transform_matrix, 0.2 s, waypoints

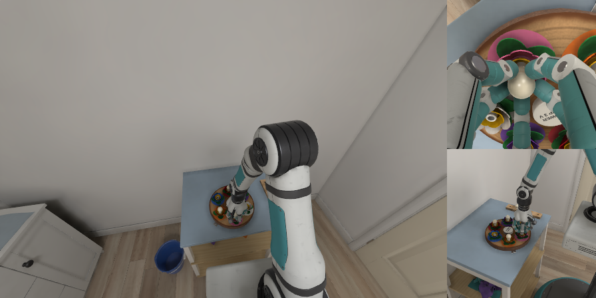R 426 57 72, 0 0 -100, 99 14 0, 23, tips 0 -19 146, 18 -5 146, 12 16 146, -11 16 146, -19 -6 146. Base. Camera 27 177 873, 77 -10 -63, -13 -99 0
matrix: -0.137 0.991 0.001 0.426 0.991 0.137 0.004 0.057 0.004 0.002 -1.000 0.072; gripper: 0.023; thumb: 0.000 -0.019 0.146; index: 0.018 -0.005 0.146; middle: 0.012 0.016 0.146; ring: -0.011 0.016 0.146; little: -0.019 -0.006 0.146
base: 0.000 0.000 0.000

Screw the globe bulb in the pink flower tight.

matrix: 0.307 0.952 0.001 0.426 0.952 -0.307 0.003 0.057 0.003 0.000 -1.000 0.073; gripper: 0.008; thumb: 0.000 -0.012 0.142; index: 0.007 -0.002 0.141; middle: 0.004 0.006 0.140; ring: -0.005 0.006 0.141; little: -0.009 -0.004 0.141
